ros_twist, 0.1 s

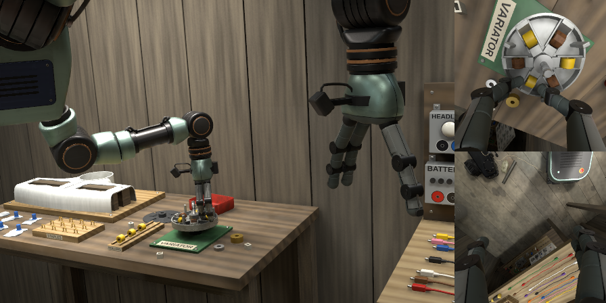R 447 -431 1121, 0 0 -100, 0 100 0, 126, tips 0 -75 146, 12 74 147, -12 74 147. L 492 331 871, 3 -4 -100, 42 91 -2, 32, tips 0 20 145, 12 -18 147, -12 -41 146. Base. Camera 28 -981 1323, 37 91 -21, 92 -39 -7

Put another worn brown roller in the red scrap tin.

right_twist: {linear: {x: 0.000, y: 0.000, z: 0.000}, angular: {x: 0.00, y: 0.00, z: 0.00}}
right_gripper: {position: 0.126}
right_thumb: {thumb_x: 0.000, thumb_y: 0.000, thumb_z: 0.000}
right_index: {index_x: 0.000, index_y: 0.000, index_z: 0.000}
right_middle: {middle_x: 0.000, middle_y: 0.000, middle_z: 0.000}
left_twist: {linear: {x: -0.005, y: 0.014, z: 0.074}, angular: {x: 0.01, y: 0.00, z: -0.18}}
left_gripper: {position: 0.032}
left_thumb: {thumb_x: 0.000, thumb_y: 0.000, thumb_z: 0.000}
left_index: {index_x: 0.000, index_y: 0.000, index_z: 0.000}
left_middle: {middle_x: 0.000, middle_y: 0.000, middle_z: 0.000}
cmd_vel: {linear: {x: 0.000, y: 0.000}, angular: {z: 0.00}}
